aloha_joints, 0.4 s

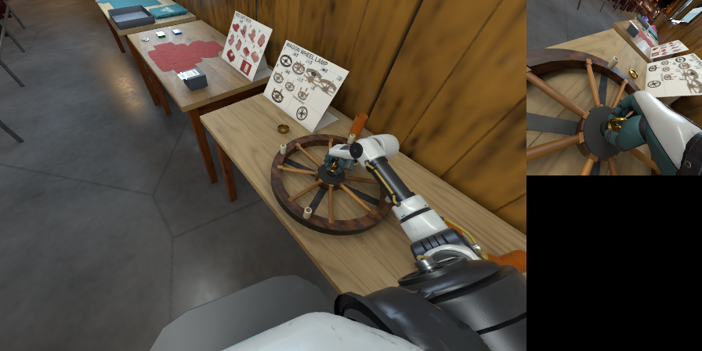R joints 7 45 89 57 -60 -21, 475 -459 874, 3 -1 -100, 95 31 2, 16, tips 15 30 124, 22 61 125, 4 63 126, -12 56 122, -28 58 109. Torso joints 407. Base. Camera 67 -32 1503, 58 -21 -78, -34 -94 0
[0.128, 0.785, 1.559, 0.990, -1.043, -0.372, 0.17, 0.015, 0.030, 0.124, 0.022, 0.061, 0.125, 0.004, 0.063, 0.126, -0.012, 0.056, 0.122, -0.028, 0.058, 0.109, 0.407, 0.000, 0.000, 0.000]

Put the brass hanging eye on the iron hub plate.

[0.083, 0.745, 1.621, 0.767, -1.008, -0.049, 0.02, 0.016, 0.046, 0.119, 0.021, 0.052, 0.122, 0.004, 0.056, 0.123, -0.012, 0.056, 0.122, -0.028, 0.058, 0.109, 0.407, 0.000, 0.000, 0.000]
